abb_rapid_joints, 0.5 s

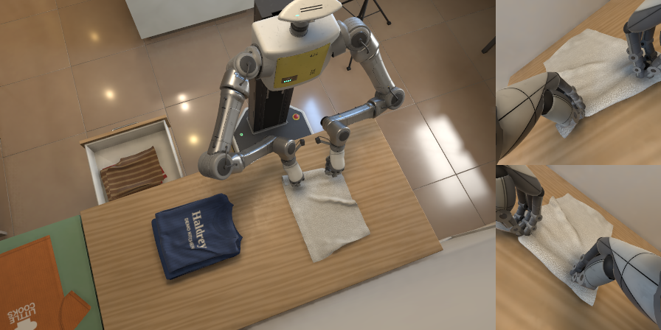R joints 66 49 -115 131 8 -70 122, 454 -101 828, -9 9 -99, 99 9 -8, 0, tips 18 48 133, 26 57 136, 6 59 134, -12 54 132. L joints 29 35 -69 126 8 -88 80, 467 56 828, -9 -8 -99, -99 9 9, 0, tips 18 -48 131, 25 -60 134, 6 -60 134, -11 -59 132. Torso joints 773. Base. Camera 859 -488 2459, -31 11 -94, 33 94 0
T_ROB_R: MoveAbsJ [66.4,49.0,-114.9,131.0,8.5,-70.2,122.0], vmax, fine, tool0;
T_ROB_R: g_MoveTo 0.0;
T_ROB_R: Set_thumb [18.2,48.1,133.5];
T_ROB_R: Set_index [25.5,56.8,136.5];
T_ROB_R: Set_middle [5.9,58.8,134.0];
T_ROB_R: Set_ring [-11.6,54.4,131.7];
T_ROB_L: MoveAbsJ [29.0,34.6,-69.2,126.0,8.1,-87.6,79.9], vmax, fine, tool0;
T_ROB_L: g_MoveTo 0.0;
T_ROB_L: Set_thumb [18.4,-47.9,131.5];
T_ROB_L: Set_index [24.6,-59.6,134.1];
T_ROB_L: Set_middle [6.0,-59.9,133.5];
T_ROB_L: Set_ring [-11.0,-58.9,131.6];
Set_torso [773.2];
Set_base [0.0,0.0,0.0];

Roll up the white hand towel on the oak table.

T_ROB_R: MoveAbsJ [65.8,49.0,-114.6,130.8,5.5,-71.7,122.4], vmax, fine, tool0;
T_ROB_R: g_MoveTo 35.3;
T_ROB_R: Set_thumb [14.2,25.1,134.5];
T_ROB_R: Set_index [25.1,75.9,135.6];
T_ROB_R: Set_middle [6.9,75.5,135.3];
T_ROB_R: Set_ring [-11.7,77.2,131.7];
T_ROB_L: MoveAbsJ [29.4,34.1,-69.3,124.7,5.4,-86.5,79.8], vmax, fine, tool0;
T_ROB_L: g_MoveTo 40.8;
T_ROB_L: Set_thumb [13.8,-21.9,134.2];
T_ROB_L: Set_index [24.7,-78.9,135.0];
T_ROB_L: Set_middle [6.3,-79.5,135.5];
T_ROB_L: Set_ring [-11.0,-79.9,131.1];
